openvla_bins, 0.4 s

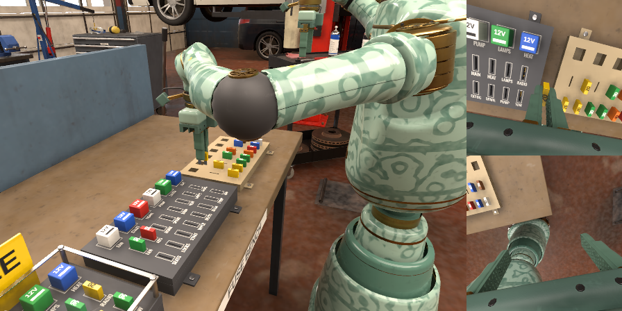R 240 -347 1014, 1 90 43, 36 -41 84, 110. L -76 -5 743, 1 90 43, 36 -41 84, 8. Base. Camera 427, -1 -90 -43

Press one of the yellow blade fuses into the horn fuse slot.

128 128 128 128 128 128 255 102 157 67 128 128 128 0 128 128 128
